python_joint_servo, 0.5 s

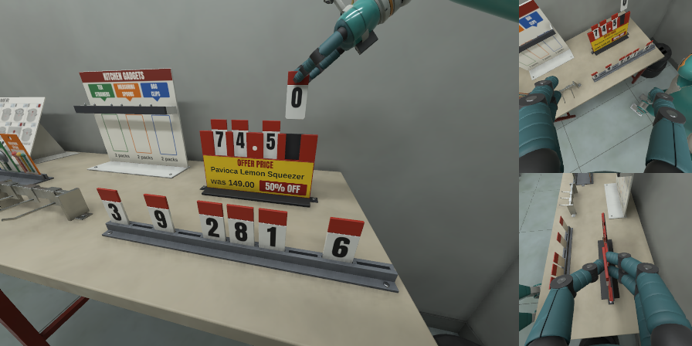R joints 73 49 -23 80 94 -80 58, 604 -127 1100, 26 71 -66, 94 -34 1, 0, tips 0 -8 144, 12 7 146, -12 8 146. L joints 34 93 47 118 -55 104 -85, 293 318 1282, 50 -41 -76, -74 -66 -13, 126, tips 0 75 145, 12 -74 147, -12 -74 147. Torso joints 468. Base. Head -5 23. Camera 200 -8 1054, 92 -7 -39, -8 -100 0
right.servo_j([1.275, 0.855, -0.408, 1.400, 1.642, -1.401, 1.005])
right.gripper.move(0.000)
right.move_thumb(0.000, -0.008, 0.144)
right.move_index(0.012, 0.007, 0.146)
right.move_middle(-0.012, 0.008, 0.146)
left.servo_j([0.593, 1.617, 0.823, 2.053, -0.967, 1.819, -1.490])
left.gripper.move(0.126)
left.move_thumb(0.000, 0.075, 0.145)
left.move_index(0.012, -0.074, 0.147)
left.move_middle(-0.012, -0.074, 0.147)
torso.move(0.468)
base.move(0.000, 0.000, 0.000)
head.move(-0.080, 0.400)

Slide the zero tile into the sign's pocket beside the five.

right.servo_j([1.245, 0.837, -0.421, 1.372, 1.618, -1.374, 0.965])
right.move_thumb(0.000, 0.016, 0.131)
right.move_index(0.012, -0.012, 0.137)
right.move_middle(-0.012, -0.011, 0.137)
